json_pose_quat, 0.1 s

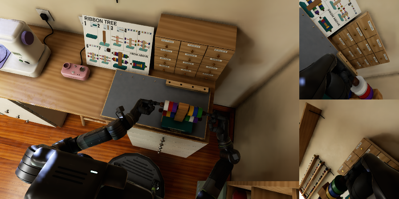R 459 -259 206, 13 97 22, 91 -20 36, 0, tips 21 44 80, 17 50 125, 6 43 75, -10 40 66, -22 39 60. L 422 -28 207, 50 -87 -5, -80 -47 38, 0, tips 21 -44 80, 17 -49 125, 6 -44 75, -10 -40 66, -23 -38 60. Base. Camera 100 -119 1059, 36 15 -92, 38 -93 0
{"right": {"position": [0.459, -0.259, 0.206], "rotation": [0.396, -0.386, -0.492, -0.673], "gripper": 0.000, "thumb": [0.021, 0.044, 0.080], "index": [0.017, 0.050, 0.125], "middle": [0.006, 0.043, 0.075], "ring": [-0.010, 0.040, 0.066], "little": [-0.022, 0.039, 0.060]}, "left": {"position": [0.422, -0.028, 0.207], "rotation": [0.455, 0.684, -0.236, 0.519], "gripper": 0.000, "thumb": [0.021, -0.044, 0.080], "index": [0.017, -0.049, 0.125], "middle": [0.006, -0.044, 0.075], "ring": [-0.010, -0.040, 0.066], "little": [-0.023, -0.038, 0.060]}, "base": [0.000, 0.000, 0.000]}

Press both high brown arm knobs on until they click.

{"right": {"position": [0.458, -0.248, 0.205], "rotation": [0.399, -0.383, -0.497, -0.668], "thumb": [0.021, 0.044, 0.081], "index": [0.018, 0.045, 0.124], "middle": [0.006, 0.044, 0.075], "ring": [-0.010, 0.040, 0.067]}, "left": {"position": [0.422, -0.038, 0.206], "rotation": [0.461, 0.683, -0.240, 0.514], "index": [0.016, -0.048, 0.124], "middle": [0.006, -0.043, 0.075]}}
